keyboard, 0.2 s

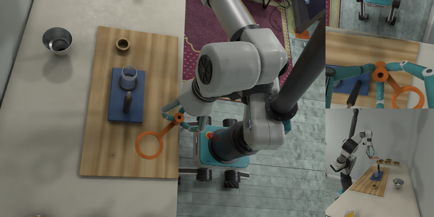R 166 606 186, 1 100 1, -41 1 -91, 22, tips 0 -16 199, 16 10 199, -15 10 199. Camera 817, 18 93 32, 98 -19 0

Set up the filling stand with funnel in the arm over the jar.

> a19 r9 w9 e20 x15 thumb 0 1 0 index -2 -2 -1 middle 3 -2 -2
